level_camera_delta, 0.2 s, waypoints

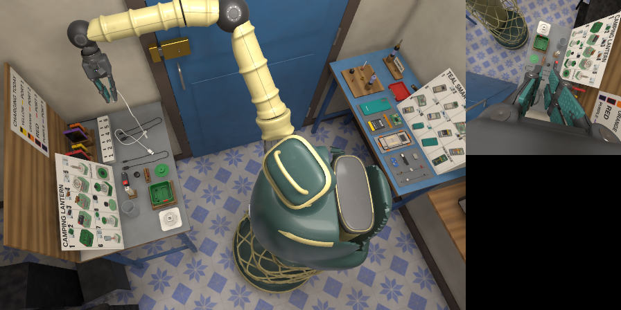R -464 983 690, 10 93 -34, -96 0 -28, 15. Base. Camera 2322, -1 91 41, 100 1 0

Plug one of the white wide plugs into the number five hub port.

R500500500500500500485 B500500500
